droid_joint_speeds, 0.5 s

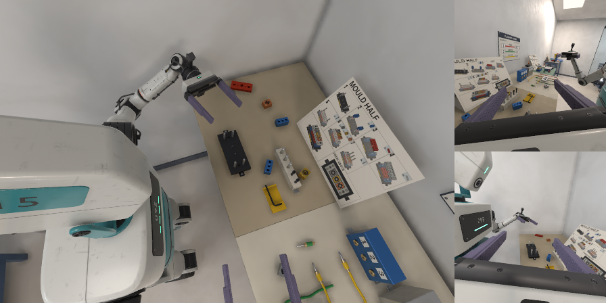R joints 27 35 16 116 -56 90 -28, 365 -165 1209, 4 100 -7, 100 -4 -8, 128. L joints -17 49 46 114 -49 76 -41, 387 319 1137, 50 -86 -10, -83 -51 23, 128. Torso joints 374. Base. Camera 300 -126 1780, 9 41 -91, 98 -19 1

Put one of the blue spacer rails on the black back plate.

[0.00, 0.00, 0.00, 0.00, 0.00, 0.00, 0.00, 0.00, 0.72, 0.58, -1.30, -0.31, -0.07, -0.52, 0.40, 0.00, 0.000, 0.000, 0.000, 0.000]
